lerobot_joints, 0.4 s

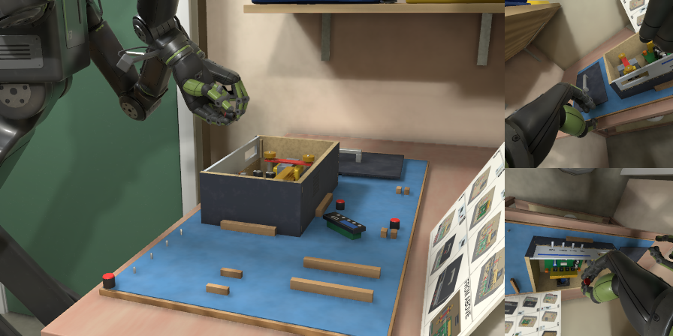R joints 110 30 -125 136 51 -82 -11, 410 -182 185, 72 -60 -34, 3 53 -85, 8, tips 14 35 124, 24 57 126, 7 60 126, -10 43 56, -22 42 51. L joints 26 16 -46 129 0 -98 41, 421 40 136, 17 -3 -98, -97 17 -18, 18, tips 15 -31 124, 24 -63 126, 6 -63 125, -10 -40 66, -22 -39 59. Torso joints 427. Base. Camera 384 -1222 390, 7 95 -29, 100 -7 -1
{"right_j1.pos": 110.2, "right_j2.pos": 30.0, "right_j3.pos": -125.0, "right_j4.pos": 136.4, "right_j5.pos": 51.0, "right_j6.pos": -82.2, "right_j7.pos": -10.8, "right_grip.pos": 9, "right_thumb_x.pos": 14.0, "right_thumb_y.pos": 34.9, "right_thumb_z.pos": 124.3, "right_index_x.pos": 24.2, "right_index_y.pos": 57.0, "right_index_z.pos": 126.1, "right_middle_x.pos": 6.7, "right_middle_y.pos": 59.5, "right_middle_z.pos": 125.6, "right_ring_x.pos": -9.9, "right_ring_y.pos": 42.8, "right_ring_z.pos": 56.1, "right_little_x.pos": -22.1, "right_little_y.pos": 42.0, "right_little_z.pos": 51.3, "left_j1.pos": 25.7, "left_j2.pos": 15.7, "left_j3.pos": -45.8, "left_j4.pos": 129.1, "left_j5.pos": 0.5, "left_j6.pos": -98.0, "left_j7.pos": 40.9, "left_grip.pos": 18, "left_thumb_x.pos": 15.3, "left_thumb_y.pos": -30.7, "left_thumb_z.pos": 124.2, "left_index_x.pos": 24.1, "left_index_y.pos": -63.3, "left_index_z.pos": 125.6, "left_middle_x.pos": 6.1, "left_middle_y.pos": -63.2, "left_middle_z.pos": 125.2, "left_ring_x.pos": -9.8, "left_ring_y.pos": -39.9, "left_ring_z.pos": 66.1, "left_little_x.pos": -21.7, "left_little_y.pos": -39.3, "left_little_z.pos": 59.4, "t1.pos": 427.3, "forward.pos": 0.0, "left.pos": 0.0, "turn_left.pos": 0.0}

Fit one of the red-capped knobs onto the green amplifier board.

{"right_j1.pos": 97.7, "right_j2.pos": 14.2, "right_j3.pos": -135.6, "right_j4.pos": 137.1, "right_j5.pos": 37.7, "right_j6.pos": -98.4, "right_j7.pos": -1.0, "right_grip.pos": 0, "right_thumb_x.pos": 15.8, "right_thumb_y.pos": 44.0, "right_thumb_z.pos": 121.8, "right_index_x.pos": 22.6, "right_index_y.pos": 50.5, "right_index_z.pos": 123.8, "right_middle_x.pos": 6.6, "right_middle_y.pos": 56.0, "right_middle_z.pos": 124.2, "right_ring_x.pos": -9.9, "right_ring_y.pos": 42.9, "right_ring_z.pos": 55.9, "right_little_x.pos": -21.8, "right_little_y.pos": 42.1, "right_little_z.pos": 51.4, "left_j1.pos": 25.8, "left_j2.pos": 15.7, "left_j3.pos": -45.8, "left_j4.pos": 129.1, "left_j5.pos": 0.5, "left_j6.pos": -98.0, "left_j7.pos": 40.9, "left_grip.pos": 18, "left_thumb_x.pos": 15.3, "left_thumb_y.pos": -30.4, "left_thumb_z.pos": 124.2, "left_index_x.pos": 24.1, "left_index_y.pos": -63.2, "left_index_z.pos": 125.6, "left_middle_x.pos": 6.1, "left_middle_y.pos": -63.3, "left_middle_z.pos": 125.2, "left_ring_x.pos": -9.9, "left_ring_y.pos": -39.9, "left_ring_z.pos": 66.2, "left_little_x.pos": -21.2, "left_little_y.pos": -39.1, "left_little_z.pos": 59.5, "t1.pos": 427.2, "forward.pos": 0.0, "left.pos": 0.0, "turn_left.pos": 0.0}
